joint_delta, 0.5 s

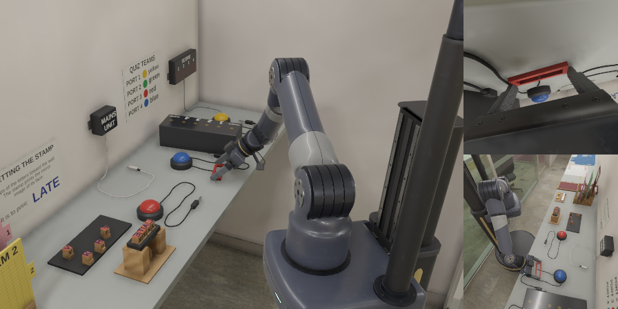R joints 93 71 65 64 49 -120, 179 -598 16, 67 -24 -70, 34 94 0, 97. Torso joints 558. Base. Camera 466 809 853, -21 -85 -48, -98 22 3

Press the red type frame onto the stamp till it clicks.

R489397572483463547490
